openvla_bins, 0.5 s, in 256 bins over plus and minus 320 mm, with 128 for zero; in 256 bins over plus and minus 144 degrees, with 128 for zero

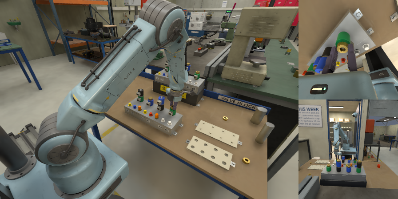R 142 44 760, 0 83 55, 36 51 -78, 27. Base. Camera 572, 0 -84 -55

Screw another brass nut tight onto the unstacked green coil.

123 128 129 128 168 155 0 128 128 128
